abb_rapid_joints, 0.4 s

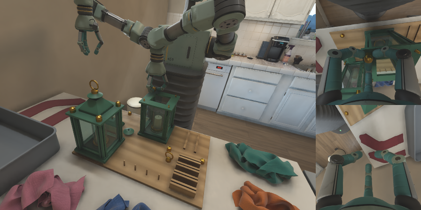R joints 144 66 -122 115 -107 122 -121, 370 -371 361, 0 0 -100, 55 -83 0, 34, tips 0 -25 146, 22 13 146, -22 13 146. L joints 117 0 -109 121 -94 73 -154, 306 -56 209, 0 0 -100, -40 92 0, 21, tips 0 20 132, 16 -8 132, -17 -9 132. Torso joints 392. Base. Camera 963 185 530, -83 -27 -50, -36 93 9
T_ROB_R: MoveAbsJ [144.4,66.3,-122.4,115.1,-106.6,122.1,-120.9], vmax, fine, tool0;
T_ROB_R: g_MoveTo 34.5;
T_ROB_R: Set_thumb [0.0,-24.9,146.2];
T_ROB_R: Set_index [22.3,12.6,146.3];
T_ROB_R: Set_middle [-21.6,12.9,146.3];
T_ROB_L: MoveAbsJ [116.7,-0.2,-108.5,120.7,-94.4,72.6,-153.9], vmax, fine, tool0;
T_ROB_L: g_MoveTo 21.4;
T_ROB_L: Set_thumb [0.0,19.6,131.8];
T_ROB_L: Set_index [15.5,-8.5,132.1];
T_ROB_L: Set_middle [-16.8,-8.6,131.9];
Set_torso [392.3];
Set_base [0.0,0.0,0.0];

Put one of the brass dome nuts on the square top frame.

T_ROB_R: g_MoveTo 34.6;
T_ROB_R: Set_index [22.5,13.3,146.3];
T_ROB_R: Set_middle [-21.9,13.0,146.4];
T_ROB_L: MoveAbsJ [115.7,0.0,-107.7,120.6,-95.5,74.2,-100.6], vmax, fine, tool0;
T_ROB_L: g_MoveTo 22.0;
T_ROB_L: Set_thumb [0.0,20.1,131.8];
T_ROB_L: Set_index [16.8,-9.6,132.2];
T_ROB_L: Set_middle [-16.2,-8.3,131.4];
Set_base [0.1,0.1,0.0];
